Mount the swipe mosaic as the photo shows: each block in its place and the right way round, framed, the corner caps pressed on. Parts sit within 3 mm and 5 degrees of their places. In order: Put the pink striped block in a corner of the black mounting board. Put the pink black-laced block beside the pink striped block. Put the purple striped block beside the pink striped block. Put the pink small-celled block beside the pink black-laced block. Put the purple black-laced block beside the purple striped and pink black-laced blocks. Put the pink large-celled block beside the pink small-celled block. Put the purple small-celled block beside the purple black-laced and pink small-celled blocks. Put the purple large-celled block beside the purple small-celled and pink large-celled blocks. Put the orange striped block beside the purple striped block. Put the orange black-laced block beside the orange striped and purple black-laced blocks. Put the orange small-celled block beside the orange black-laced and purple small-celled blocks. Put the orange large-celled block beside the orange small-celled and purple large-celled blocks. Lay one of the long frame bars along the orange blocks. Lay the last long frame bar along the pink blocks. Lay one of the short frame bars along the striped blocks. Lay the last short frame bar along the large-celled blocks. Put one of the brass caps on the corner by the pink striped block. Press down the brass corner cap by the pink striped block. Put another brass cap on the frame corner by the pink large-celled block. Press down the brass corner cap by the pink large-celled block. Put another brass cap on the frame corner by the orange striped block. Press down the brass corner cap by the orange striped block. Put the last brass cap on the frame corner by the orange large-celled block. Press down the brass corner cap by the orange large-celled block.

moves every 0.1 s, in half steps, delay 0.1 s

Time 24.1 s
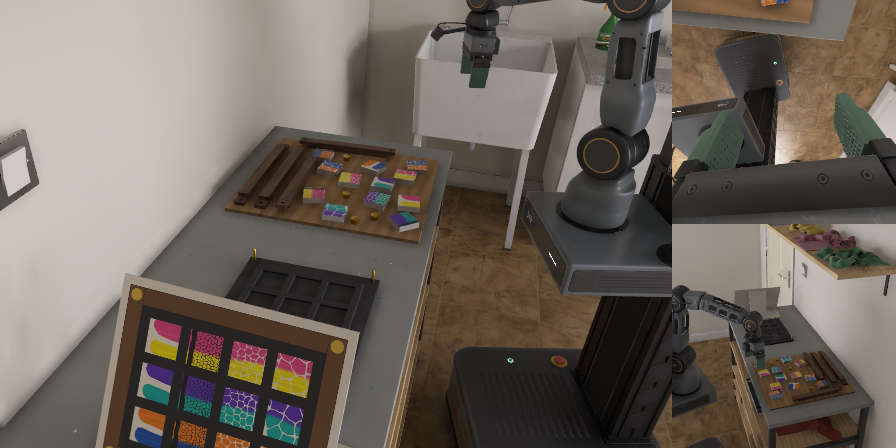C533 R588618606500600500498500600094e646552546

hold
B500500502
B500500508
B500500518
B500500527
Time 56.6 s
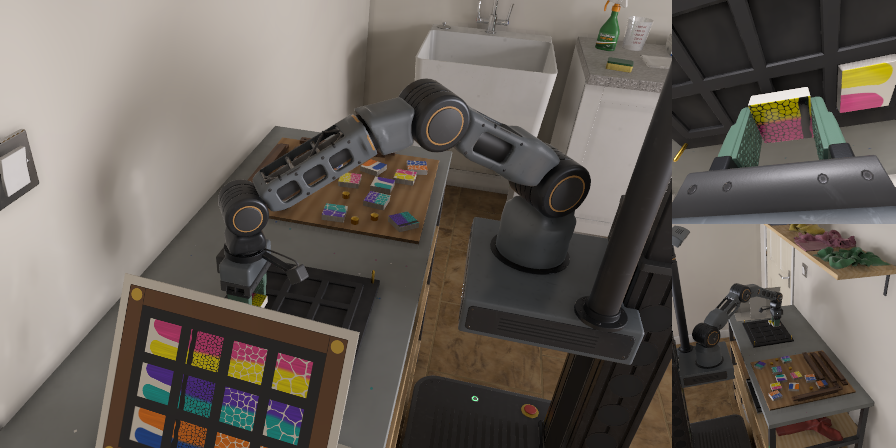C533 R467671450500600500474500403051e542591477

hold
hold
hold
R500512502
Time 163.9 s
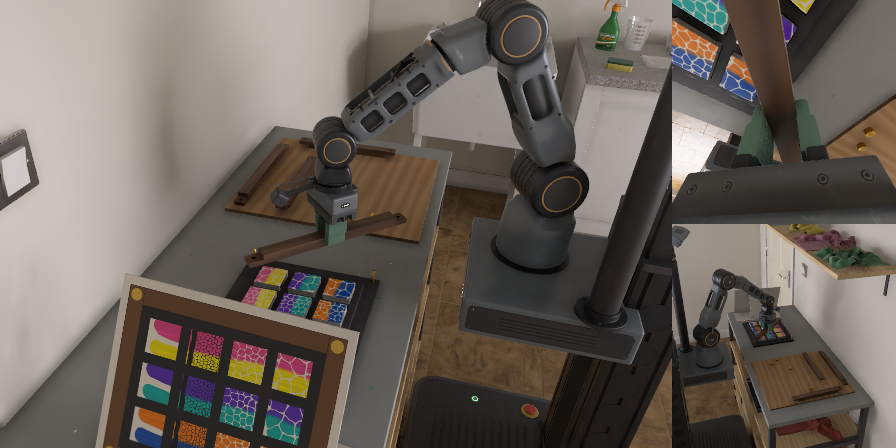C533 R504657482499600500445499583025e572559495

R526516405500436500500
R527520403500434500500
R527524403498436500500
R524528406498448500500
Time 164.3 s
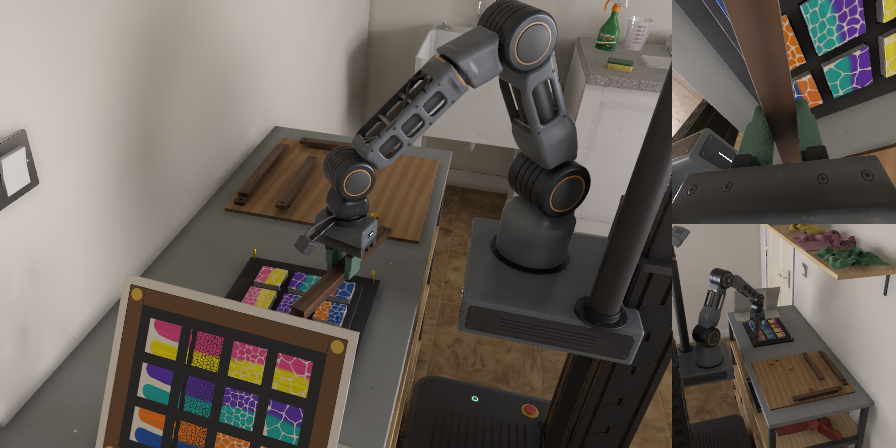C533 R510661461499600500412499547025e573560488

R523534416500464500500
R516534436500480500500
R512528457
R505516478498500500500
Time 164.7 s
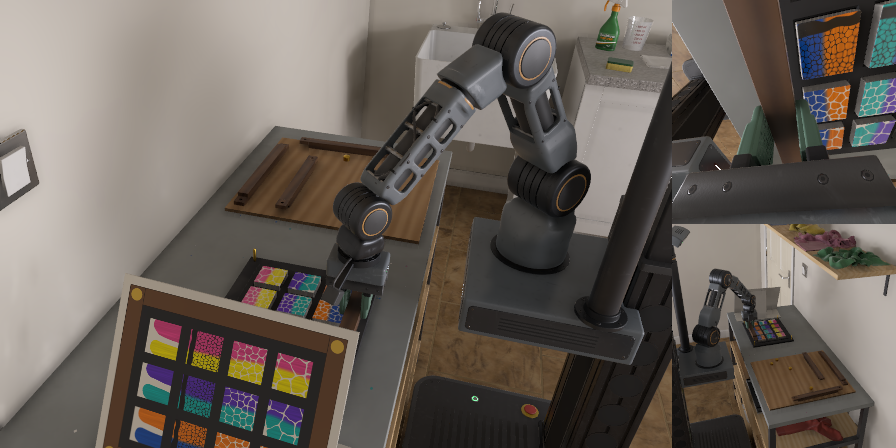C533 R514668444499600500403499524025e571563479

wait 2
R500498502500500500500
hold
R500502500
R500508500
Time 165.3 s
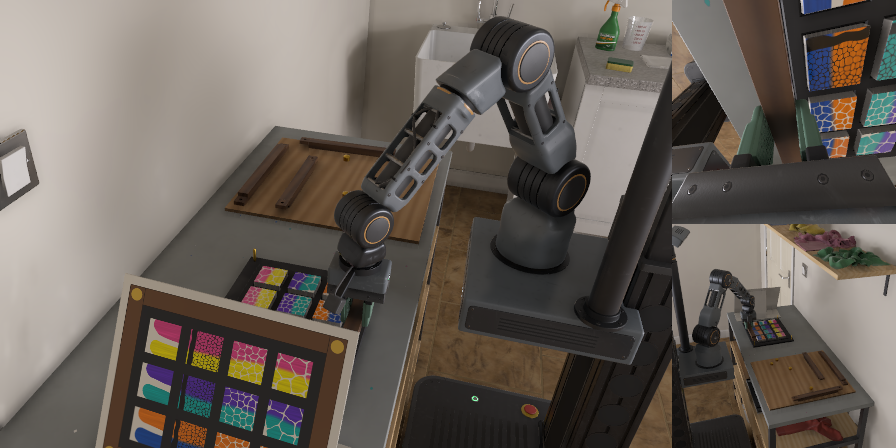C533 R515669443499600500403500524025e570564477

R500512500
R500514500
R500518500
R500524500
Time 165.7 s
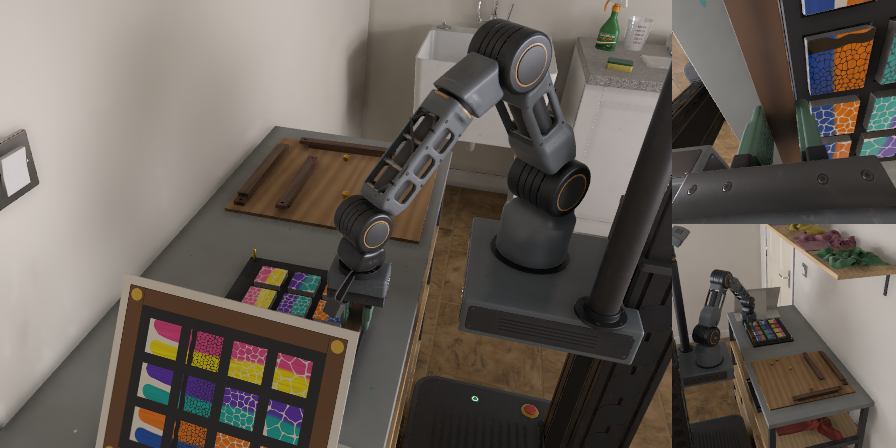C533 R515671443499600500403500524025e569565476

R500526502
R500522500
R502516500
R502510500
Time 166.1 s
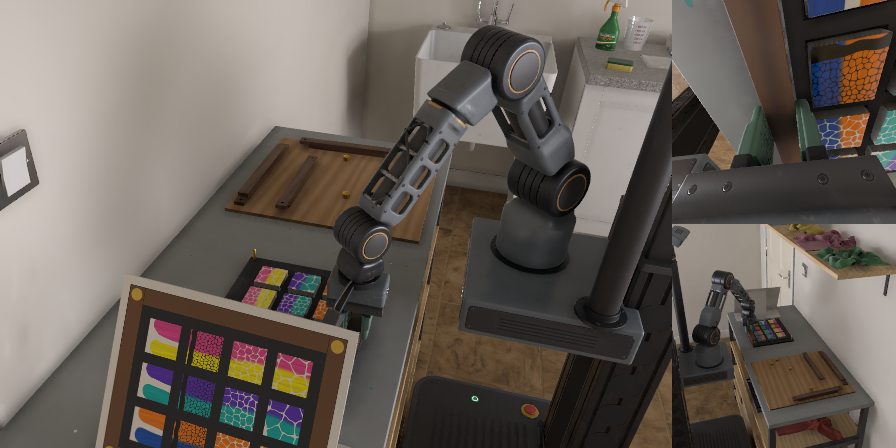C533 R515677443500600500403500524025e566567475

hold
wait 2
R500500500500500500510
R500500500500500500507
hold
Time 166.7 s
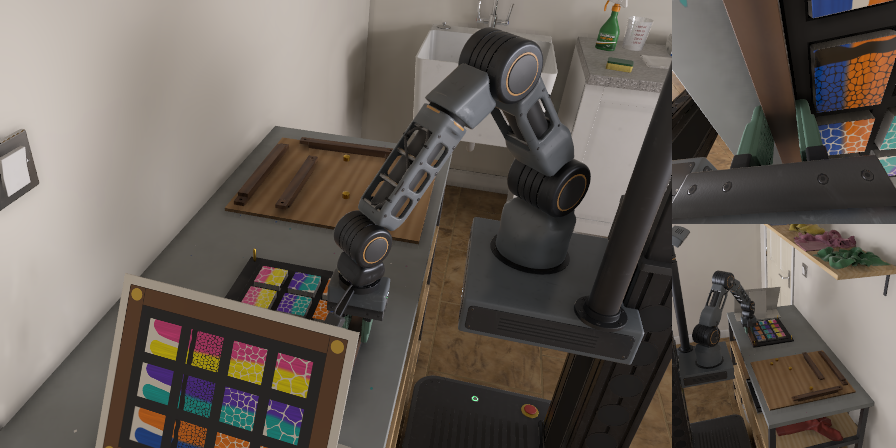C533 R515678443499600500403500524025e565568474

hold
hold
hold
R500484500
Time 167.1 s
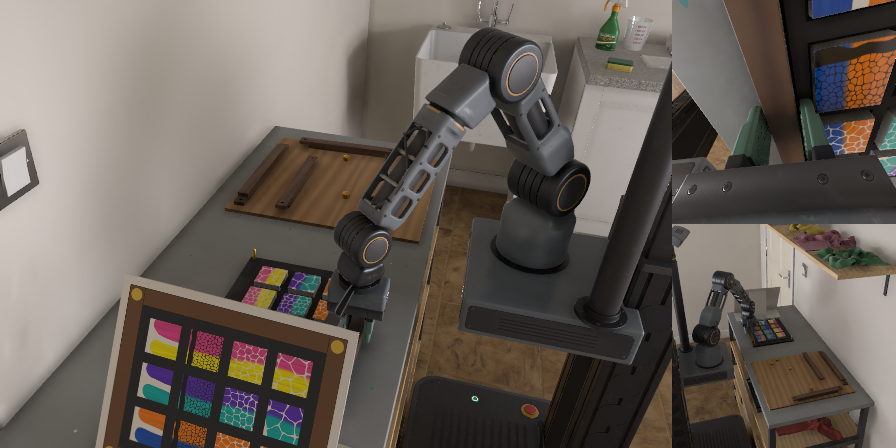C533 R515678443499600500403500524032e565568474

R500458500
R494446513
R487452541500500500503
R475466569
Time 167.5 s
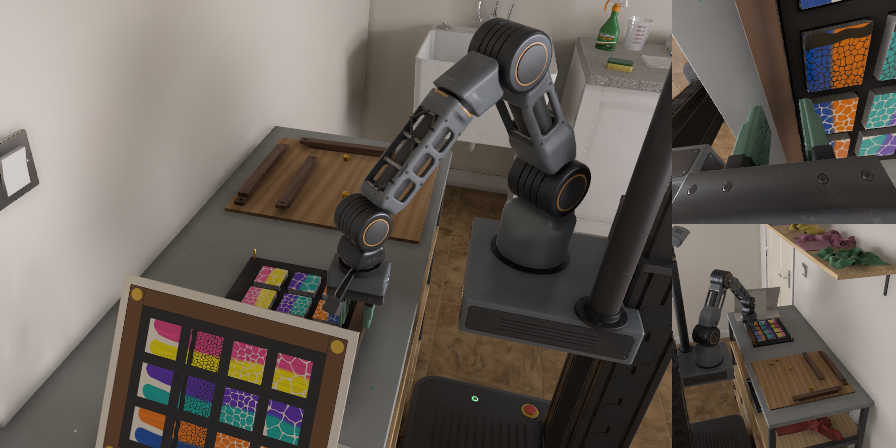C533 R514670445499600500403499524032e569565477

R466472590501500504500
R463478602
R462484604501500506500
R460488608503500506500
